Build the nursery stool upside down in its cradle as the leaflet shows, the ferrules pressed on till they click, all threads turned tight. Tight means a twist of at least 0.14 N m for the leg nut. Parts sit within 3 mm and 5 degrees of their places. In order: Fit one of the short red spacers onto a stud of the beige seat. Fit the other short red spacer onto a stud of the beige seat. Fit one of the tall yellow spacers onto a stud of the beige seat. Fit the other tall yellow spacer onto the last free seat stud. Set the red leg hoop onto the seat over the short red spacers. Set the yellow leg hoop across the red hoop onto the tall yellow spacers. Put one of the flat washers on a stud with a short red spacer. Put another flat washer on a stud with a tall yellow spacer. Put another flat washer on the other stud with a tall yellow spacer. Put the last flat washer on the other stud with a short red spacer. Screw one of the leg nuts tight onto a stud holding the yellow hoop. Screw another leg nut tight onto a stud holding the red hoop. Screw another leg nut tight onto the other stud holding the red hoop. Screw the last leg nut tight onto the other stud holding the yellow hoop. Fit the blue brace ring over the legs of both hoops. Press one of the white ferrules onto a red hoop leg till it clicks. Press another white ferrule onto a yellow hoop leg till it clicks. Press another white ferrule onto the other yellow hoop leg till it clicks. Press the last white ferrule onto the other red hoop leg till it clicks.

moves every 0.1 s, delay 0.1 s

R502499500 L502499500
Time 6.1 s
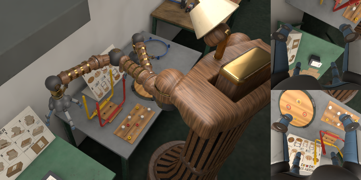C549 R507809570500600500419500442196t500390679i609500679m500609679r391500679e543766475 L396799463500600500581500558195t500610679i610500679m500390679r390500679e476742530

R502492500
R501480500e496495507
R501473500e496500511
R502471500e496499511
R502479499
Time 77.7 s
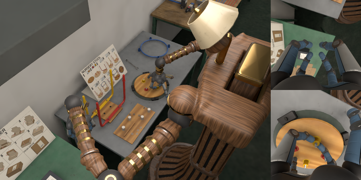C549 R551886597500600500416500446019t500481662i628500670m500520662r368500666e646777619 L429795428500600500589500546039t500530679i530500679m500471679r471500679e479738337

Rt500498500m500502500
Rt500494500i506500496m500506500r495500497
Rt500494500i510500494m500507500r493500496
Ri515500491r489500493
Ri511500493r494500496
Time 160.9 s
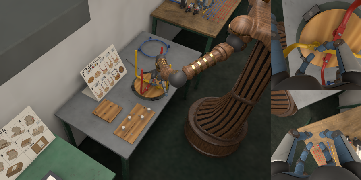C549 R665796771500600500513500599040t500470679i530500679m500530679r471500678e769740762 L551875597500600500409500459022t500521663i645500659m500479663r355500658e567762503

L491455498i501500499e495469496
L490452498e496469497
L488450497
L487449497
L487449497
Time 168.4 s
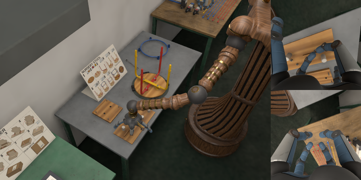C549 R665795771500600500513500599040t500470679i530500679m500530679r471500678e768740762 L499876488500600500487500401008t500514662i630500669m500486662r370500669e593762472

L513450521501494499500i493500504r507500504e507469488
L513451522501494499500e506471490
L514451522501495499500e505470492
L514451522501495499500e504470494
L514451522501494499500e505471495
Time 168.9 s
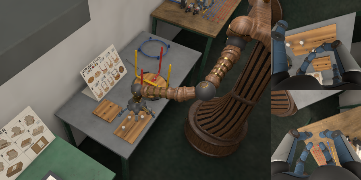C549 R665796771500600500513500599040t500470679i530500679m500530679r471500678e768740762 L506849499499600500498500400008t500514662i622500674m500486662r379500674e599743464

Re497500501 L514452525501494499500e502473498
L513453527501495499500e499472501
L513457531501496499500
L512459535500496499500
L513464539500496498500
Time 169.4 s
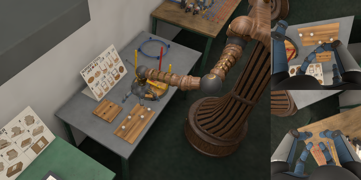C549 R665795771500600500513500599040t500470679i530500679m500530679r471500678e768740762 L513824514499600500508500400008t500514662i622500674m500486662r379500674e601727462

L512467543501497499500e486481512
L511472546501498499500e484482514
L511476548e482485516
L510481550501499500500e478489520
L509484551
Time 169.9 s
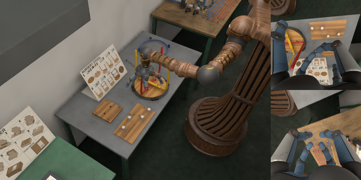C549 R665796771500600500513500599040t500470679i530500679m500530679r471500678e768740762 L519807538500600500513500401008t500514662i622500674m500486662r379500674e595717468

L509488552
L509491552e472495528
L508493553e471495531
L508495553e471498533
L508502552500499500500e471503534
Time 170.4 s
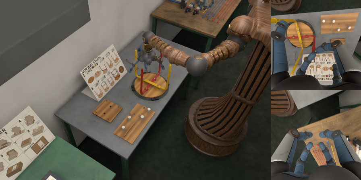C549 R665795771500600500513500599040t500470679i530500679m500530679r471500678e768739762 L524801567500600500514500401008t500514662i622500674m500486662r379500674e581712481

L508510550501498500500e472508535
L507522544501497500500e475513532
L506533536501495500500
L505543524501494500500
L503549513501494500500e488530514
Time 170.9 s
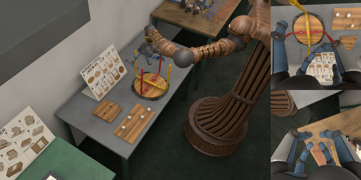C549 R665796771500600500513500599040t500470679i530500679m500530679r471500678e768740762 L527810593500600500519500402008t500514662i622500674m500486662r379500674e567717499

L501552503501493500500e492529510
L500553496501493501500
L500553493500493501500
L500552492500493501500e499531502
L500553492501493501500i499500501m500504498e500531503
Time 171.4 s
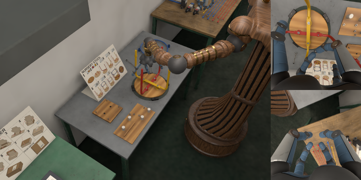C549 R665796771500600500513500599040t500470679i530500679m500530679r471500678e769740762 L528839596501600500532500405008t500514662i622500674m500486662r379500674e563735504

L500552492501494501500e501532503
L500549493500494501500
L500544493500495501500
L500537495500496500500
L500528496500497500500e501518506
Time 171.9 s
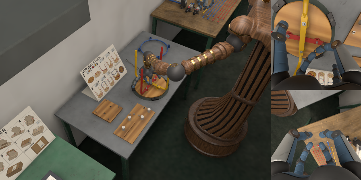C549 R665796771500600500513500599040t500470679i530500679m500530679r471500678e769740761 L527868593500600500543500410008t500514662i621500675m500486663r379500674e564752505

L501515498
L501504499
hold
hold
hold
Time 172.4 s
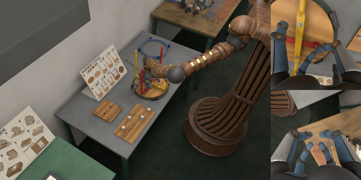C549 R665796771500600500513500599040t500470679i530500679m500530679r471500678e769740761 L527876592501600500545500411008t500514662i621500675m500486663r379500674e564757507

hold
L500499498
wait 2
Lt500497498m500505496
hold
L501501499
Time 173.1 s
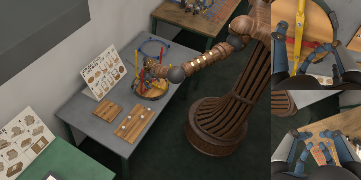C549 R665796771500600500513500599040t500470679i530500679m500530679r471500678e769740761 L527875592500600500545500411008t500514662i621500675m500486663r379500674e564757506

L501507499
L501512500
L501512500
L501510499
L501508499
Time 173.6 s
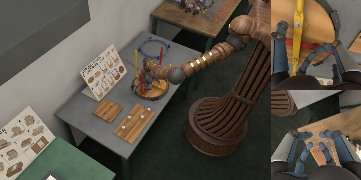C549 R665796771500600500513500599040t500470679i530500679m500530679r471500678e769740761 L527880592501600500545500411008t500514663i621500675m500486663r379500674e565760507

L501506500
L501504500
hold
hold
hold
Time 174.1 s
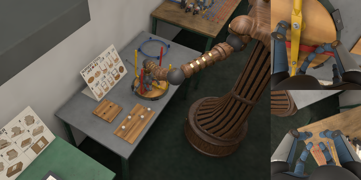C549 R665796771500600500513500599040t500470679i530500679m500530679r471500678e769740761 L527883592501600500545500411008t500514662i621500675m500487662r379500674e565762508

Lt500498499m500502499
Lt500499500m500501500
Lt500501500m500499500
Lt500502500m500498500
Lt500503500m500497500
Lt500506500i507500496m500494500r493500496
Li516500490r485500491
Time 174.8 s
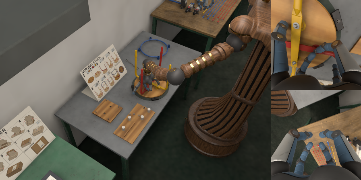C549 R665796771500600500513500599040t500470679i530500679m500530679r471500678e769740761 L527883592500600500545500411011t500515663i621500675m500485662r379500674e565762508

Li516500489r481500488
Li515500489r485500489
Li511500492r490500492
L501492499
L500480499i504500497r496500497e497488499
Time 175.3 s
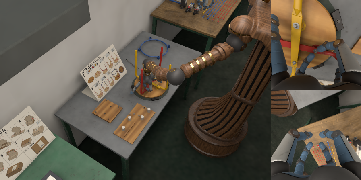C549 R665796771500600500513500599040t500470679i530500679m500530679r471500678e769740761 L527883592500600500545500411021t500520663i642500661m500480662r358500661e565762508

L499469501e496481498
L499461503e496476497
L497456505e495475500
L496453507500500500500e495474501
L495450508e495473503
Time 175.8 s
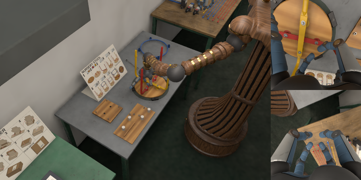C549 R665796771500600500513500599040t500470679i530500679m500530679r471500678e769740761 L526865593500600500545500411021t500520663i646500658m500480662r354500658e564751506

L494448509e495473505
L495447510e496472504
L495447509e495472506
L494446508e497472506
L493446506e498472506
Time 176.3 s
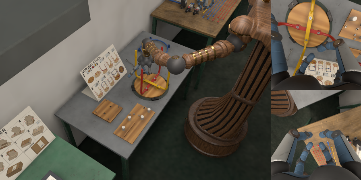C549 R665796771500600500513500599040t500470679i530500679m500530679r471500678e769740761 L523837598499600500545500411021t500520663i646500658m500480662r354500658e562734506

L491447500e500472504
L489448494e503474499
L487452484e506476494
L484459472e510480487
L482470460e513487481
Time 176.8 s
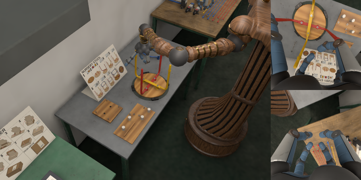C549 R665796771500600500513500599040t500470679i530500679m500530679r471500678e769740761 L518808597500600500545500411021t500520663i646500658m500480662r354500658e564718504

L482484452e514495478
L482496448e515501476
L484506448e514508477
L486515450e513511479
L487523453e511515482
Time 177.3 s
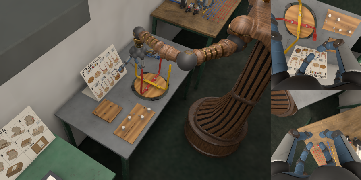C549 R665796771500600500513500599040t500470679i530500679m500530679r471500678e769740761 L508800572500600501545500411021t500520663i646500658m500480662r354500658e573716491

L490530457e509518485
L493537462e508521487
L494542467e506524490
L496545471e505526492
L498547475e503528494
